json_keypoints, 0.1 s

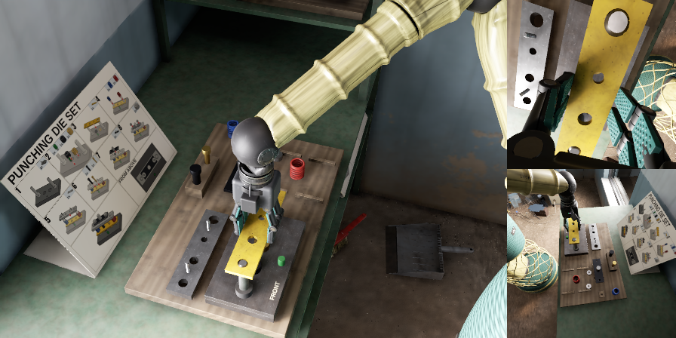R 627 -70 163, 0 0 -100, -100 -6 0, 56. Camera 354 596 1080, 27 -64 -72, -93 -37 -1
{"arm": {"points": [627.0, -70.6, 283.0, 664.4, -67.9, 162.9, 588.8, -72.6, 163.1]}}

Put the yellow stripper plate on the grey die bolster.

{"arm": {"points": [627.0, -71.0, 263.8, 658.5, -68.6, 143.8, 595.0, -72.6, 143.9]}}
